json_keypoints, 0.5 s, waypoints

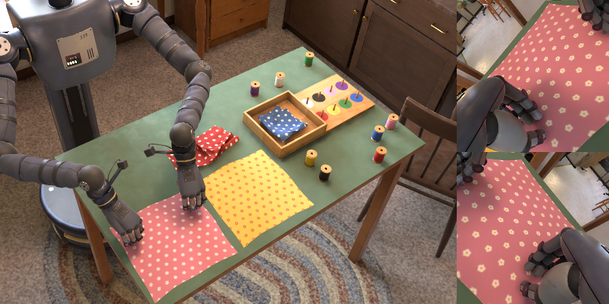R 685 -149 18, 0 0 -100, 94 33 0, 12, tips 15 33 124, 21 60 126, 4 60 126, -13 61 121, -28 63 110. L 686 40 18, 0 0 -100, -94 35 0, 12, tips 15 -33 125, 21 -60 125, 4 -60 125, -13 -61 121, -28 -63 109. Base. Camera 1465 -447 1310, -51 42 -75, 59 80 4
{"right": {"points": [684.7, -149.2, 138.4, 669.7, -154.5, 18.4, 699.8, -143.8, 18.4], "thumb": [15.2, 33.3, 124.3], "index": [20.9, 60.3, 125.6], "middle": [3.8, 60.1, 125.6], "ring": [-12.5, 60.8, 121.2], "little": [-27.7, 63.2, 109.5]}, "left": {"points": [685.6, 40.0, 138.2, 671.1, 45.1, 18.2, 700.6, 34.0, 18.3], "thumb": [15.2, -33.5, 124.8], "index": [20.9, -60.2, 125.4], "middle": [4.0, -59.8, 124.9], "ring": [-12.7, -61.1, 121.5], "little": [-27.9, -63.0, 109.2]}, "base": [0.0, 0.0, 0.000]}

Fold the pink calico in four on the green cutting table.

{"right": {"points": [680.6, -151.2, 134.4, 665.7, -156.7, 14.4, 695.8, -145.7, 14.4], "thumb": [15.1, 32.2, 124.3], "index": [20.9, 60.2, 125.6], "middle": [3.8, 60.7, 125.7], "ring": [-12.5, 61.2, 121.2], "little": [-27.6, 63.1, 109.5]}, "left": {"points": [681.7, 38.0, 136.2, 667.2, 43.1, 16.2, 696.5, 32.1, 16.3], "thumb": [15.1, -32.7, 124.6], "index": [20.9, -60.6, 125.8], "middle": [3.9, -60.5, 125.8], "ring": [-12.7, -61.6, 121.5]}, "base": [0.5, 0.0, 0.000]}
